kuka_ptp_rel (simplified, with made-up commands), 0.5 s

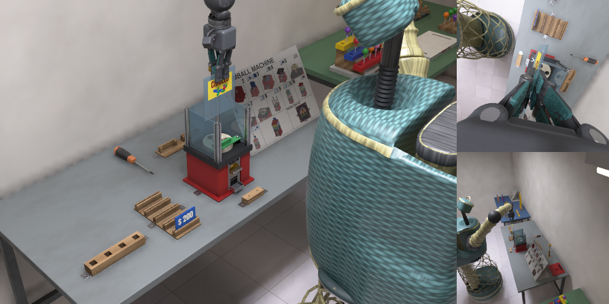R joints 149 27 54 115 -43 -71 -24, 569 -28 445, 0 0 -100, 100 -6 0, 2. Torso joints 597. Base. Camera -442 1126 1191, 54 -64 -55, -76 -65 0

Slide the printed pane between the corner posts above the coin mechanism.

PTP_REL {A1 1.07, A2 4.42, A3 -3.45, A4 3.55, A5 -2.60, A6 0.83, A7 -1.65}
GRIP(0.0)
